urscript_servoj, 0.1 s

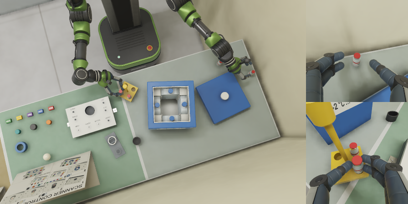R joints 15 3 95 62 -101 30, 565 -162 64, 62 47 -63, 60 -80 0, 17, tips 0 -17 145, 12 16 146, -12 18 146. L joints 22 17 78 -9 -29 122, 664 556 91, 27 80 -54, 95 -32 0, 50, tips 0 34 145, 12 -33 147, -12 -33 147. Torso joints 607. Base. Camera 858 -70 1350, -14 5 -99, 30 96 1
servoj([0.2602, 0.0472, 1.6584, 1.0895, -1.7709, 0.5220]) # right
rq_move(221) # right
set_thumb([0.000, -0.017, 0.145]) # right
set_index([0.012, 0.016, 0.146]) # right
set_middle([-0.012, 0.018, 0.146]) # right
servoj([0.3762, 0.2916, 1.3653, -0.1573, -0.5128, 2.1351]) # left
rq_move(154) # left
set_thumb([0.000, 0.034, 0.145]) # left
set_index([0.012, -0.033, 0.147]) # left
set_middle([-0.012, -0.033, 0.147]) # left
set_torso([0.607])
set_base([0.000, 0.000, 0.0000])

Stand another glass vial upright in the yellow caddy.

servoj([0.2588, 0.0492, 1.6440, 1.0870, -1.7638, 0.5120]) # right
rq_move(250) # right
set_thumb([0.000, -0.011, 0.142]) # right
set_index([0.012, 0.011, 0.145]) # right
set_middle([-0.012, 0.011, 0.144]) # right
rq_move(153) # left
set_thumb([0.000, 0.034, 0.146]) # left
set_index([0.012, -0.034, 0.147]) # left
set_middle([-0.012, -0.033, 0.146]) # left
set_base([0.000, 0.000, -0.0002])
